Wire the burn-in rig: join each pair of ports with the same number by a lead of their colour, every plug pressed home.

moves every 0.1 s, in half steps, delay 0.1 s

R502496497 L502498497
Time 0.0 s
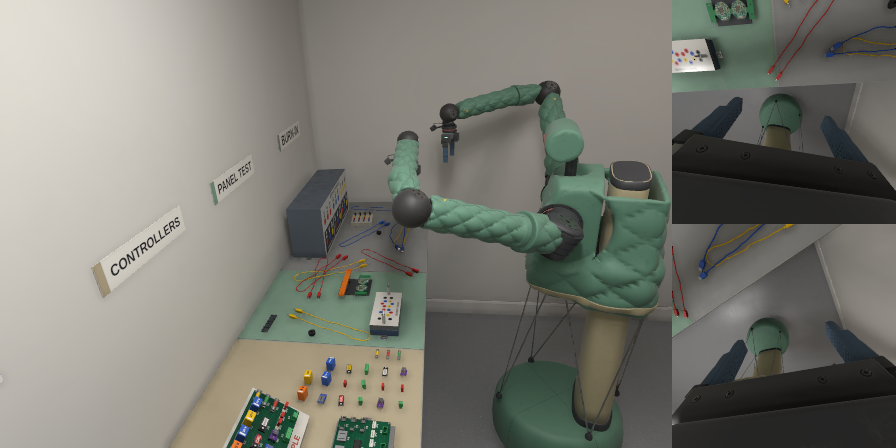C524 R626656759500600500547500589110e751593782 L564662665500600500547500588110e550626541

L502498497 B502502502
B506508506
R498498496 B512516512
B519523518
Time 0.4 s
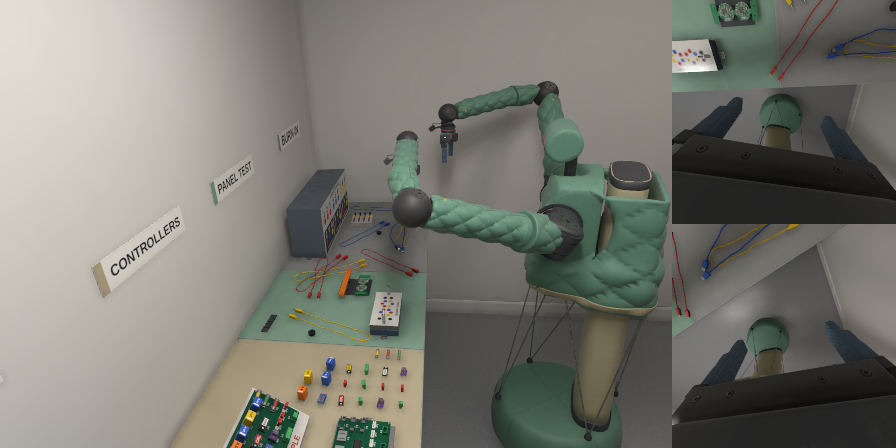C524 R621656756500600499545501589110e743592781 L560662661500600499545501589110e547626536

B524530524
B528536529
B532542533
B534544535
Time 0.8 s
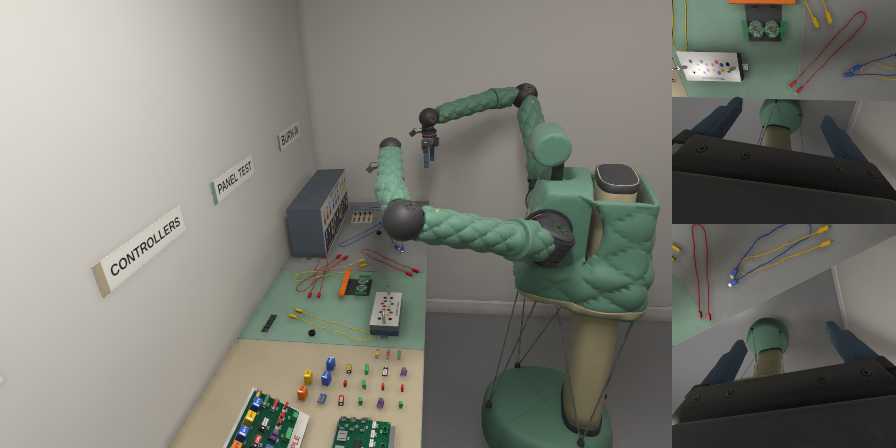C524 R591656739500600500538500593110e712592774 L539662639500600500537500593110e537626514

B535545536
B535546537
B533544534
B532541533
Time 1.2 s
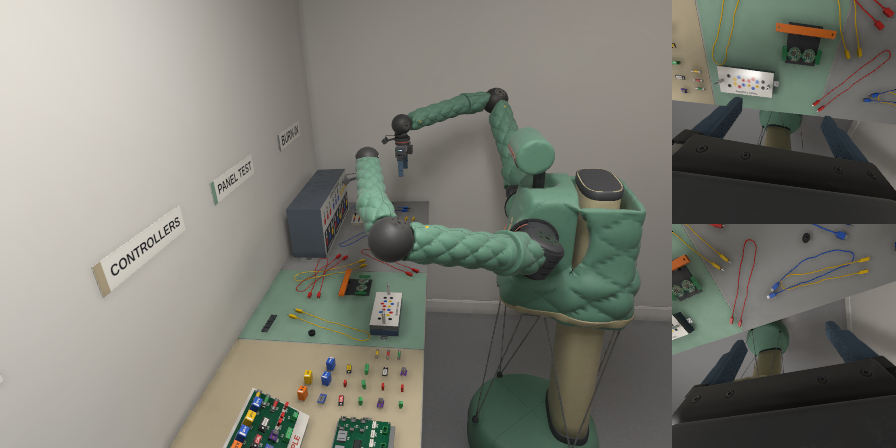C524 R558656715500600500528500596110e675593763 L516662610500600500528500596110e527626486

B528535529
B524530524
B518523518
B512515512
